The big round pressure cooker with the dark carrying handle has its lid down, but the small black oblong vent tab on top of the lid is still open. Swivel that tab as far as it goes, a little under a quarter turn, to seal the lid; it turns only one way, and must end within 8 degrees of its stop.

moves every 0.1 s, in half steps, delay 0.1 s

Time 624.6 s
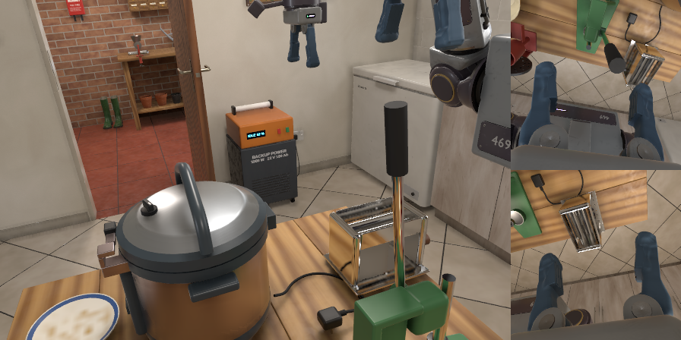C524 R524528444500600500468500595072e578478424 L541510352500600500468500595072e601482331

hold
B500499504
B499497513
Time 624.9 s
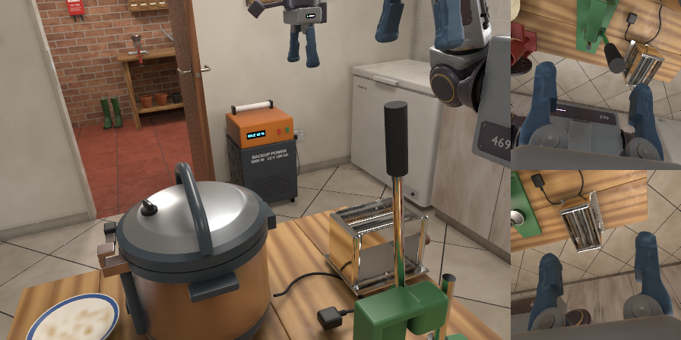C524 R524528444500600500468500595072e578478424 L541510352500600500468500595072e601482331

B498494527
B497490541
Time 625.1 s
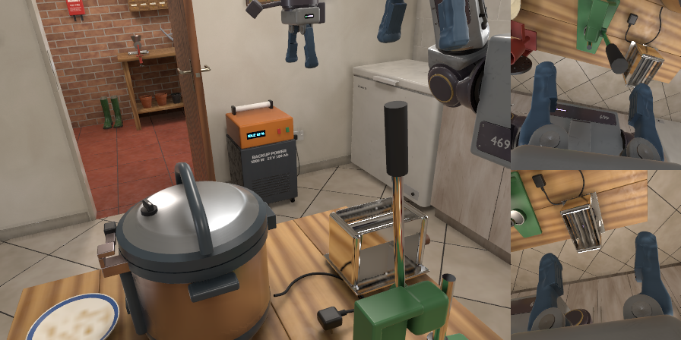C524 R523528442500600500466500594072e577478424 L542510351500600500465500594072e602482331

B497487552
B497485561
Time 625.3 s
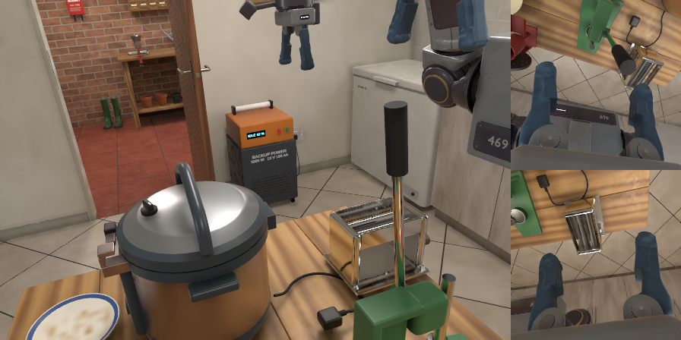C524 R519528437500600500460500592072e575478423 L544510347500600500459500591072e605482332

B496484569
B496482575
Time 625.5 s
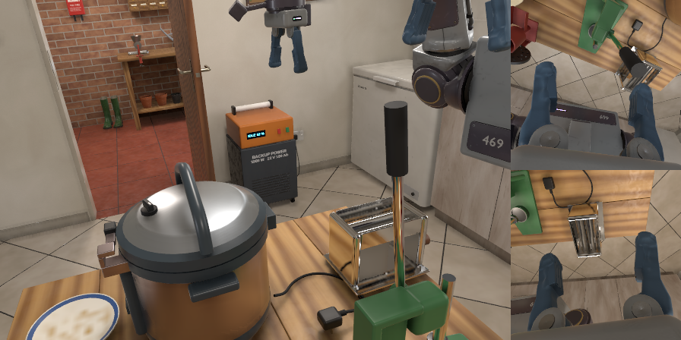C524 R514528431500600500451500587072e572478422 L548510343500600500451500587072e610482334

B496481577
B496482576
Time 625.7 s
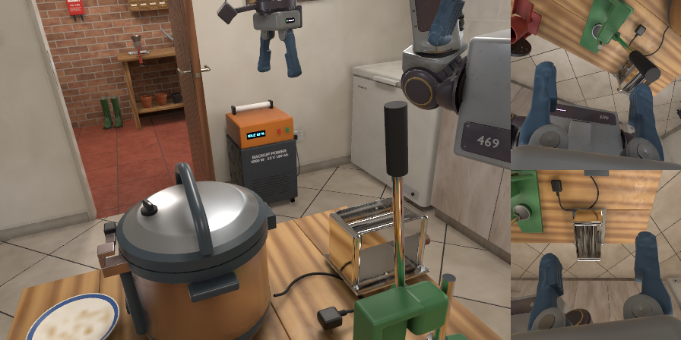C524 R510528421500600500442500581072e568478419 L553510338500600500441500581072e616482336

B496483572
B497484567
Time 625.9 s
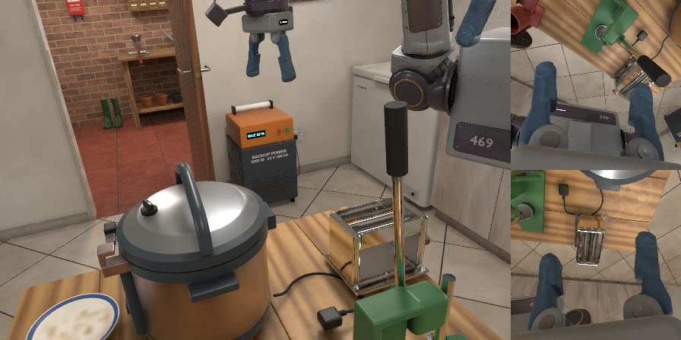C524 R506528412500600500433500574072e564478416 L558510335500600500433500574072e621482339

B497486559
B497488549
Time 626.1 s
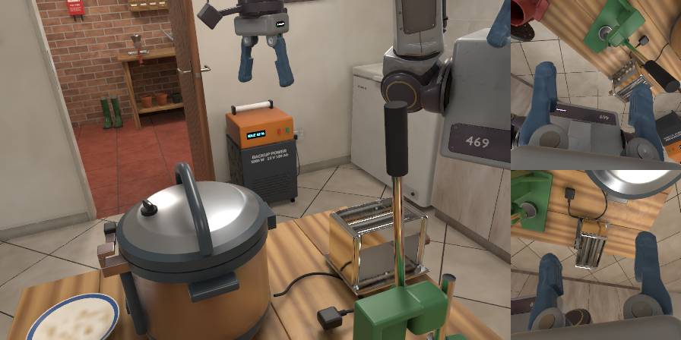C524 R504528404500600500426500567072e561478413 L563510332500600500426500567072e625482342

B498491537
B498494524
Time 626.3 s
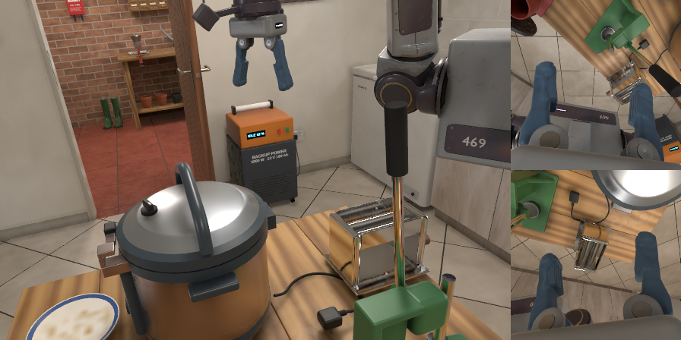C524 R503528398500600500422500562072e559478411 L567510330500600500421500562072e629482345

B499498511
hold
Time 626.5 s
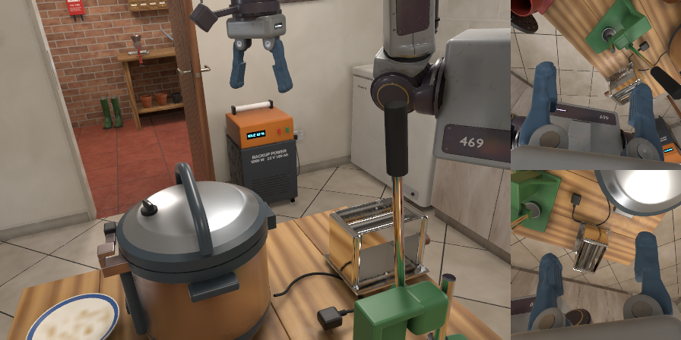C524 R502528395500600500420500560072e558478410 L569510329500600500419500559072e630482347

hold
hold
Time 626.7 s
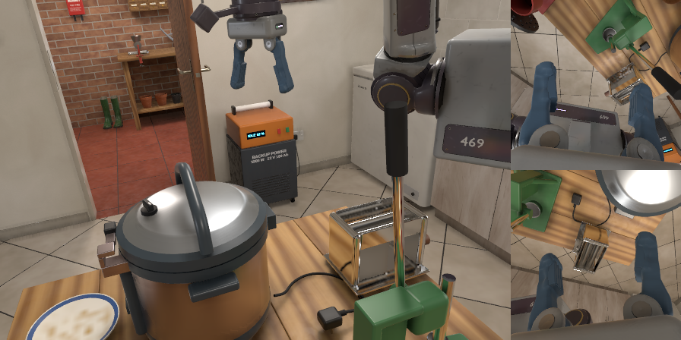C524 R503528395500600500420500560072e558478409 L569510329500600500419500559072e630482347

hold
hold
R482504503500514500497
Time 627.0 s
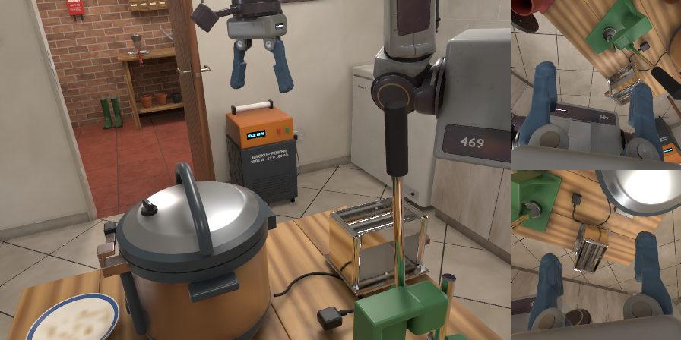C524 R503528395500600500420500560072e558478410 L569510329500600500419500559072e630482347

R463510504500532500490e475500517
R438516506500552500500
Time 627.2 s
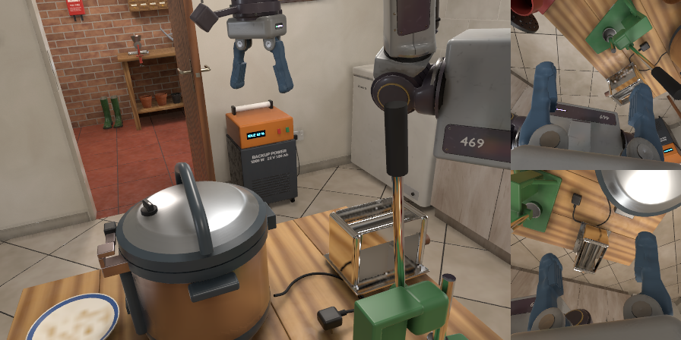C524 R502528395500600500421500561072e558478410 L569510329500600500419500559072e630482347

R419520509500568500487
R409526509500578500500
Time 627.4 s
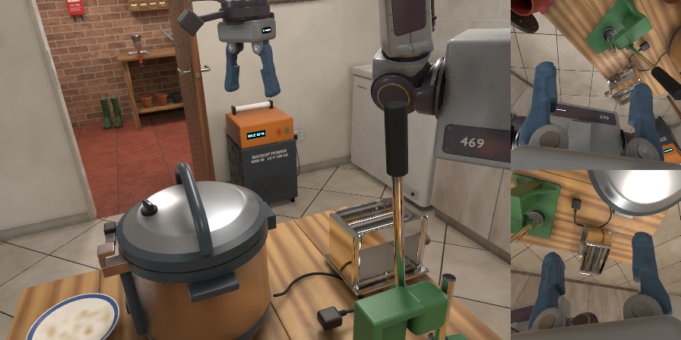C524 R497529396500600500429500571063e554478412 L569510329500600500419500559072e630482347

R403528512501582502493
R405532511501582502500
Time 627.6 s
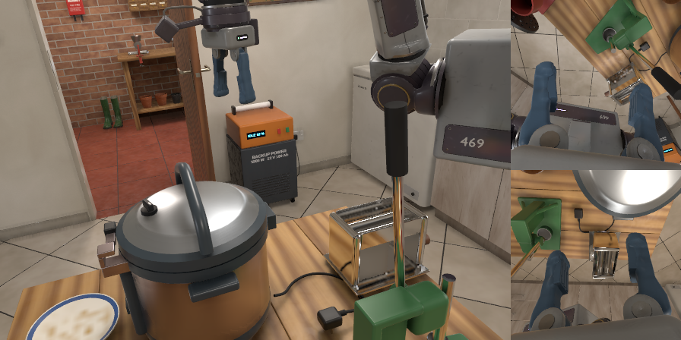C524 R490531396501600500446500584057e548479414 L569510329500600500419500559072e630482347

R405534511499582503491
R405538511499582503500
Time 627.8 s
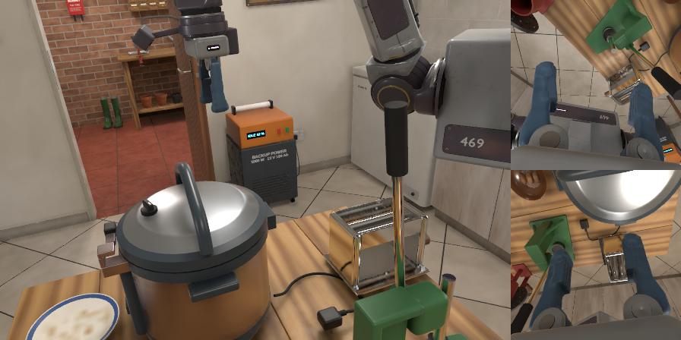C524 R482534397501600501468500595050e541481416 L569510329500600500419500559072e630482347

R407540510499584503492
R409546509501584502500
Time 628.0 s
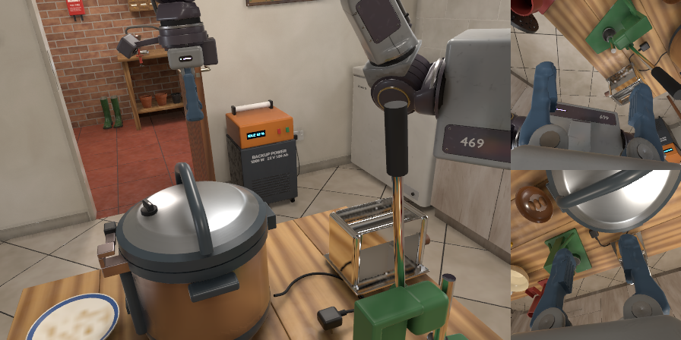C524 R474537398501600500491500600044e535484418 L569510329500600500419500559072e630482347

R411550510501584502497
R418558510501584502500
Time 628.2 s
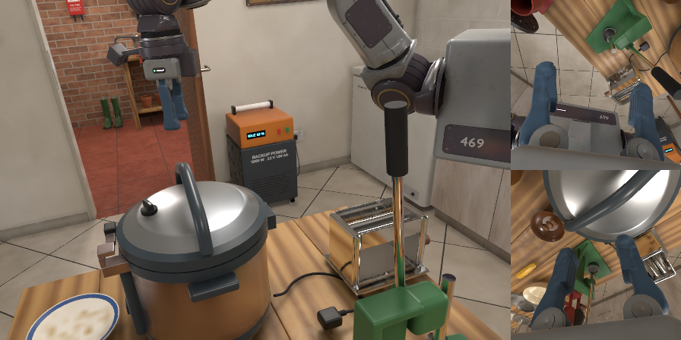C524 R467540399501600500515500599038e528488419 L569510329500600500419500559072e630482347

R424564509499582503500
R438568508499574503500
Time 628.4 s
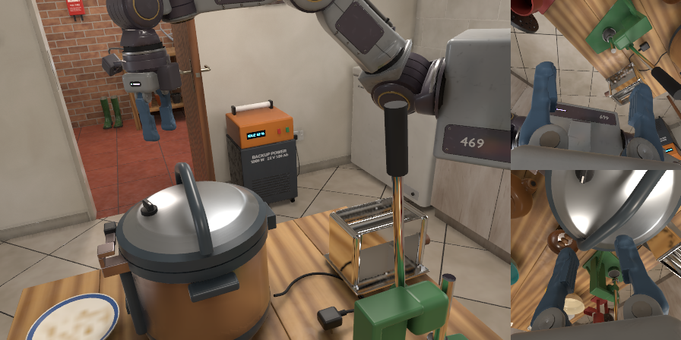C524 R459545400501600500538499592037e523493419 L569510329500600500419500559072e630482347

R455566506499566503500
R471556503501552502500
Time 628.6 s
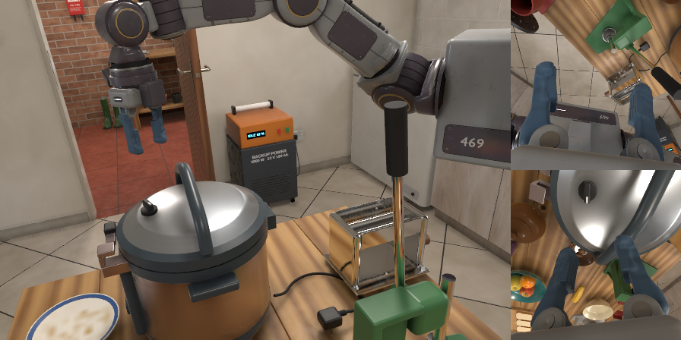C524 R454550400501600500558499581037e518499419 L569510329500600500419500559072e630482347

R485544500501540502500
R493528499501524502500
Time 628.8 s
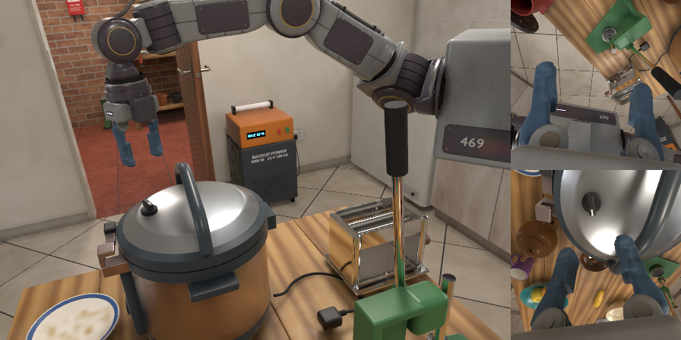C524 R451556401501600500571499571037e516502419 L569510329500600500419500559072e630482347

hold
hold
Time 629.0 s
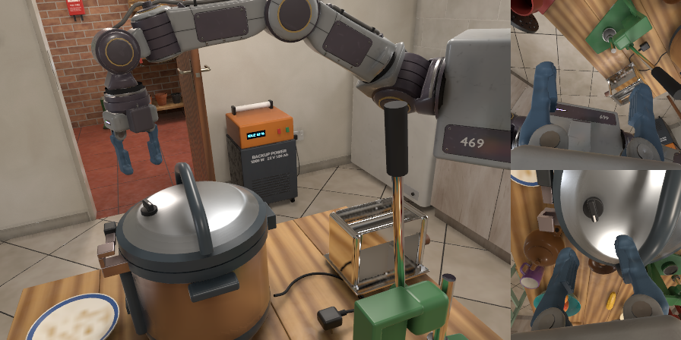C524 R450559401501600500577499564037e515503418 L569510329500600500419500559072e630482347

hold
hold
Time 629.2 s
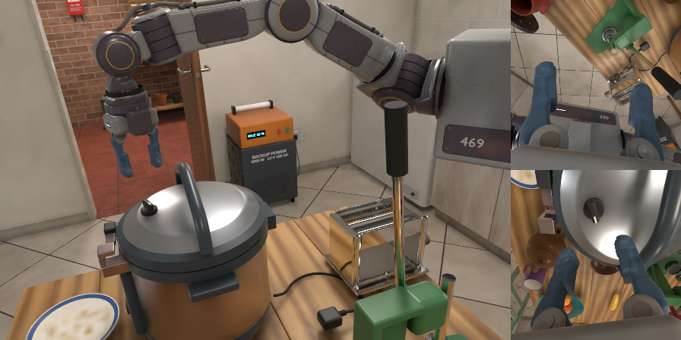C524 R450559401500600500578500563037e515503418 L569510329500600500419500559072e630482347

R496520506500500500495
R492542512500500500489
R491568515500502500500
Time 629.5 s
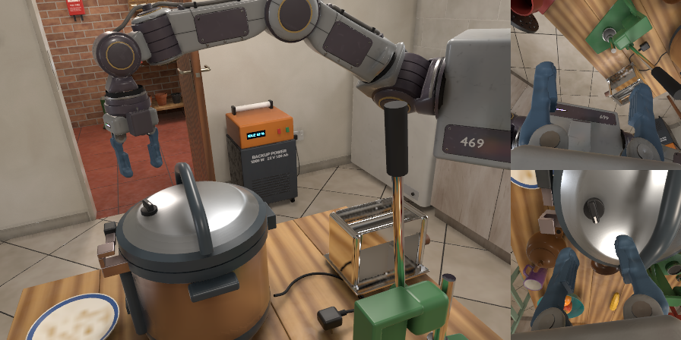C524 R450560401500600500578500563037e515503418 L569510329500600500419500559072e630482347

R493582514501502502490
R493578509
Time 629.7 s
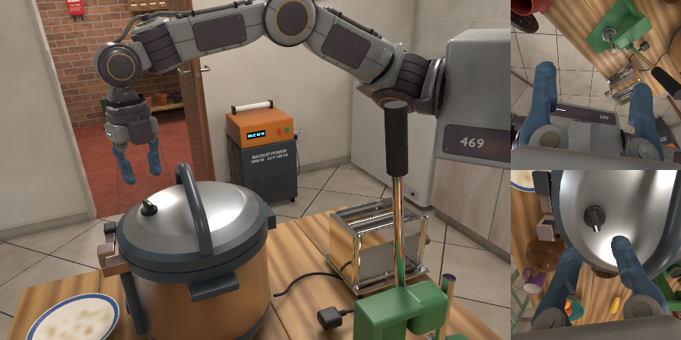C524 R449565402500600500578500562027e514505418 L569510329500600500419500559072e630482347

R496566506
R497546503
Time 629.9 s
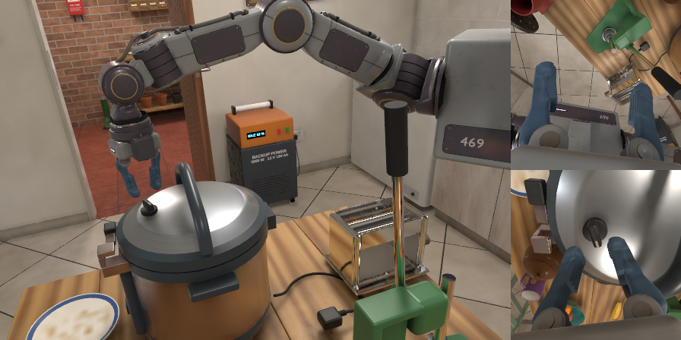C524 R449572403500600500579500562024e513507418 L569510329500600500419500559072e630482347

R500528500498500501476
R500514500
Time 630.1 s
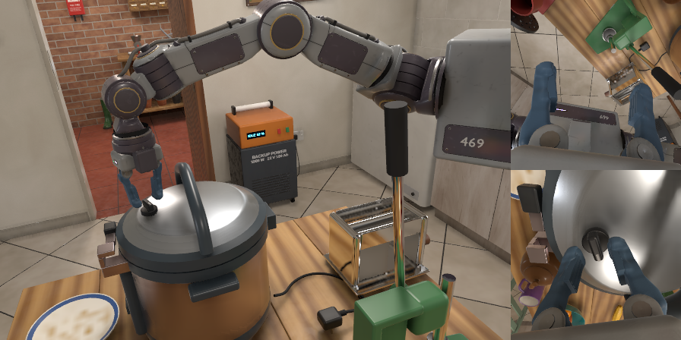C524 R448576403500600500578500562024e512509417 L569510329500600500419500559072e630482347

R500506500498496501500
R500502500500496500500
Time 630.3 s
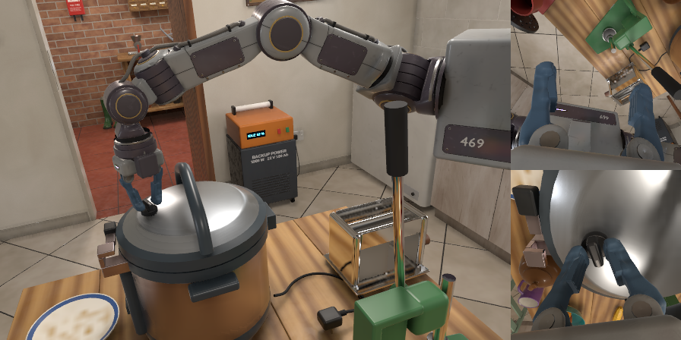C524 R448578403500600500578500562012e512509417 L569510329500600500419500559072e630482347

hold
hold
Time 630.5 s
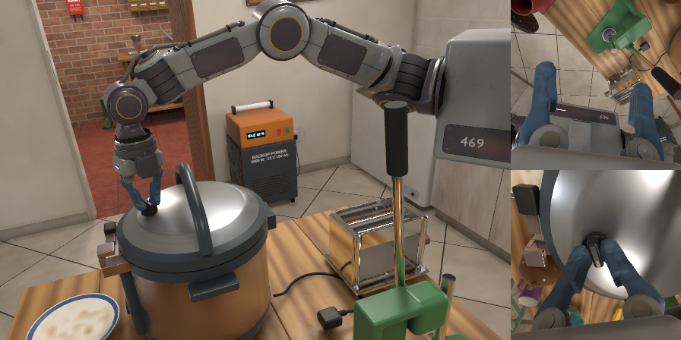C524 R448578403499600500578501563010e512509417 L569510329500600500419500559072e630482347

R500500500500474500500
R500500500500446500500
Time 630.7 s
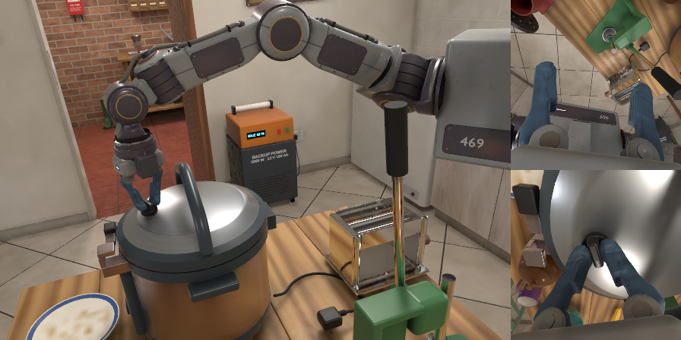C524 R448578403499600500578501563010e512509417 L569510329500600500419500559072e630482347

R500500500500414500500
R500500500500394500500
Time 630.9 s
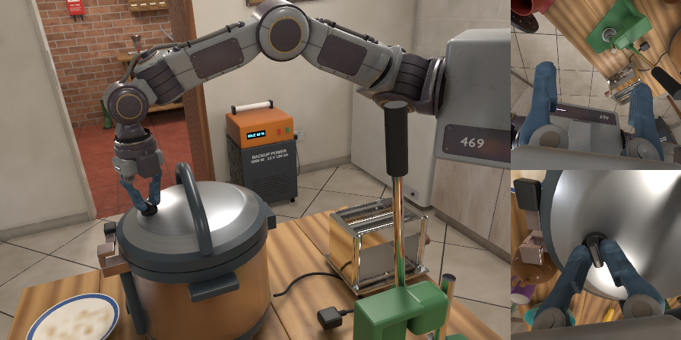C524 R448578403500600500570501572009e512509417 L569510329500600500419500559072e630482347

R500500500500384500500e489522500
R500500500500384500500
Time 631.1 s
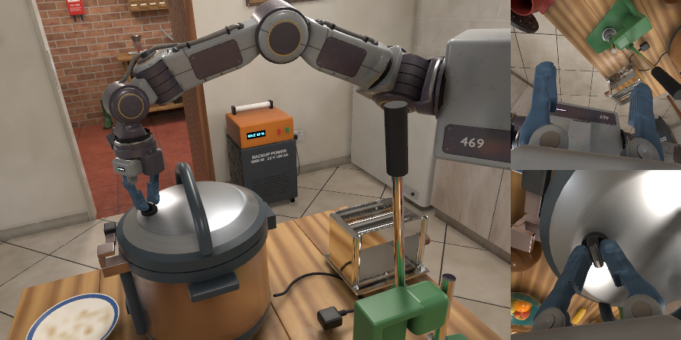C524 R448578403500600500546501589009e511510417 L569510329500600500419500559072e630482347

R500500500500396500500
R500500500500410500500
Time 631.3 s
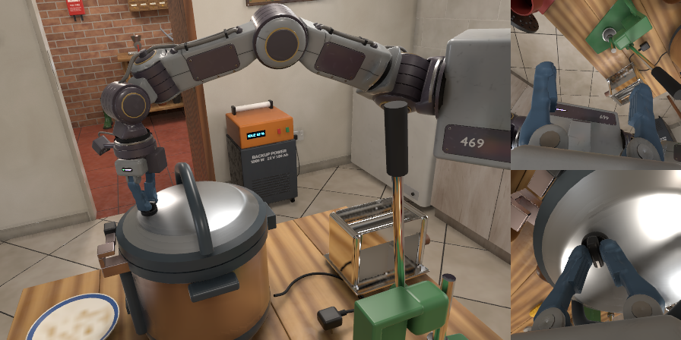C524 R448578403500600499514501599009e510512417 L569510329500600500419500559072e630482347

R500500500500432500500
R500500500500450500500
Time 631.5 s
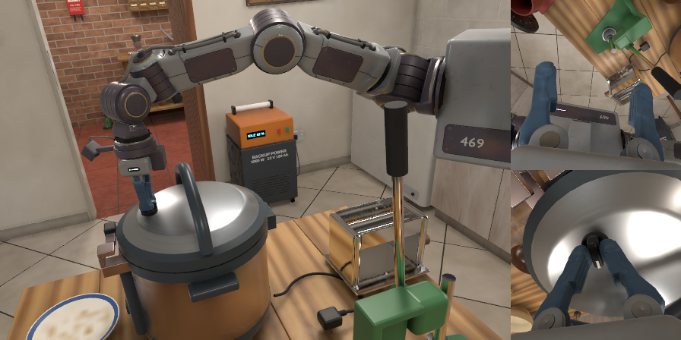C524 R448578403500600499486501599009e509514417 L569510329500600500419500559072e630482347

R500500500500472500500
R500500500500486500500
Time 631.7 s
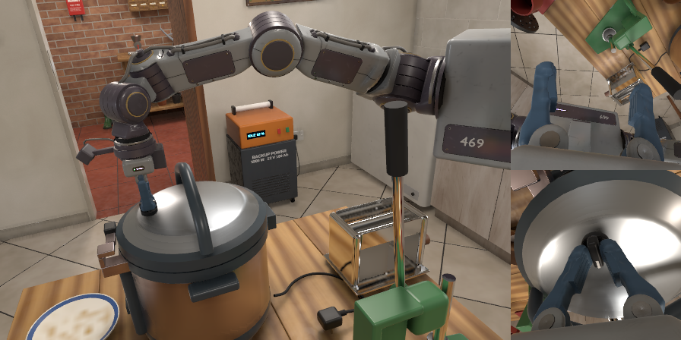C524 R448578403500600499470501595009e509515418 L569510329500600500419500559072e630482347

hold
hold
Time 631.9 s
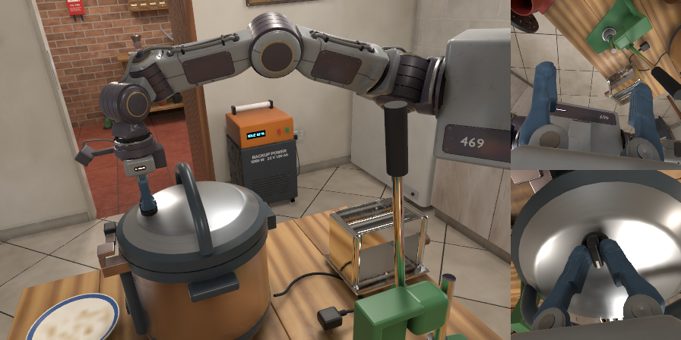C524 R448578403500600499466501594009e509515418 L569510329500600500419500559072e630482347

hold
R500500500500498500511
hold
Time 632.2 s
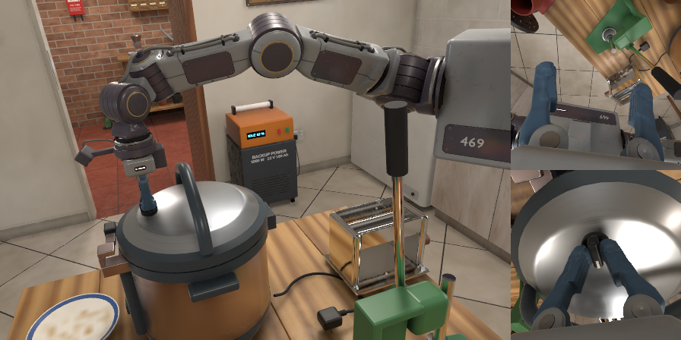C524 R448578403500600499465501594009e509515418 L569510329500600500419500559072e630482347

hold
hold
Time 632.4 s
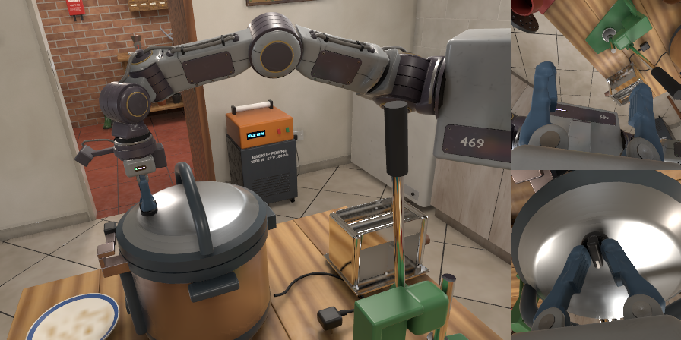C524 R448578403500600499465501594015e509515418 L569510329500600500419500559072e630482347

hold
hold
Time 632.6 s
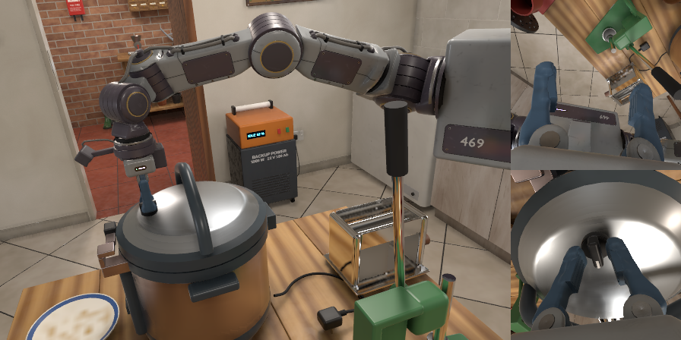C524 R448578403500600499464501593021e509515418 L569510329500600500419500559072e630482347

R500490500500500500516
R500470500
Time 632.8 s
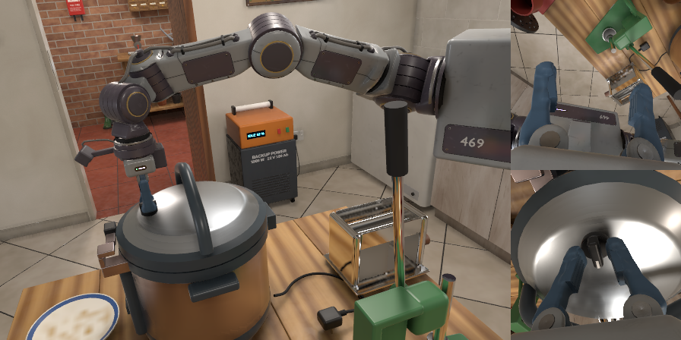C524 R448578403500600499464501593022e509515418 L569510329500600500419500559072e630482347

R501442502500500500528
R505412502
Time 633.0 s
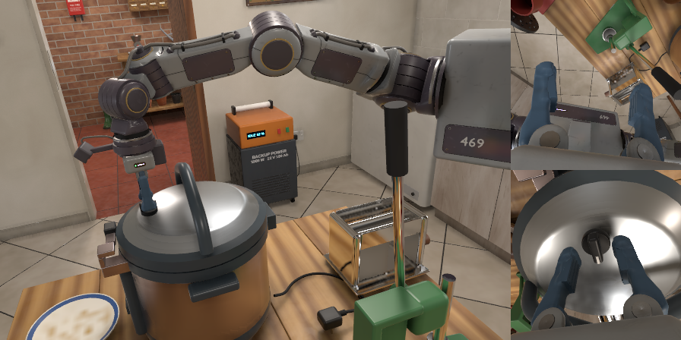C524 R448575403500600499464501593037e509515418 L569510329500600500419500559072e630482347

R510398504500500500525
R515396505
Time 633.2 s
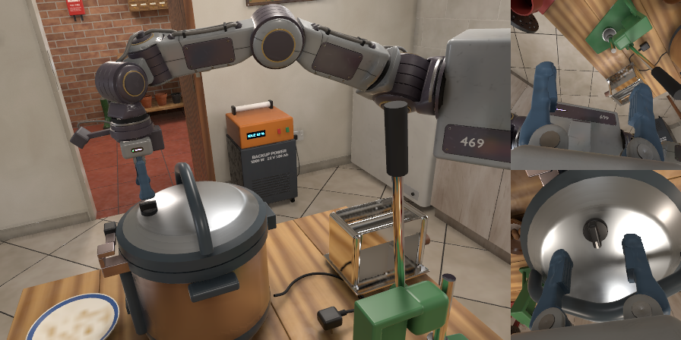C524 R449568403500600499464501593054e510512420 L569510329500600500419500559072e630482347

R518410506500500500513
R518432506
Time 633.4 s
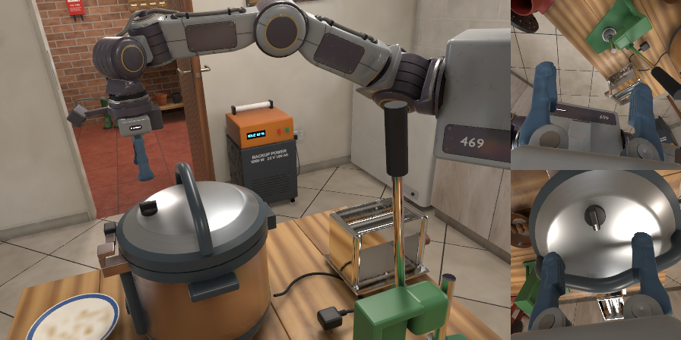C524 R450559404500600499464501593067e512508421 L569510329500600500419500559072e630482347

R513456505
hold
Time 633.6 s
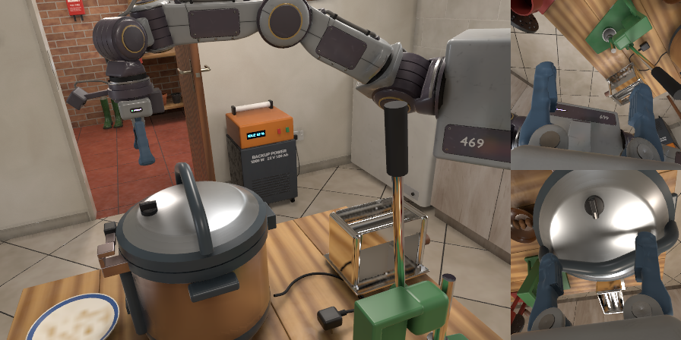C524 R451554404500600499464501593072e513505422 L569510329500600500419500559072e630482347

hold
hold
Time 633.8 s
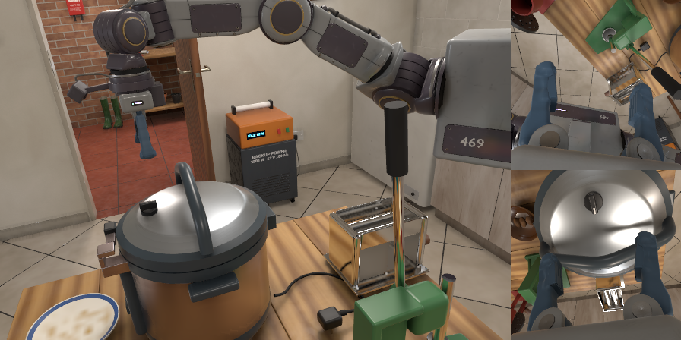C524 R452552405500600499464501593072e514503423 L569510329500600500419500559072e630482347

hold
hold
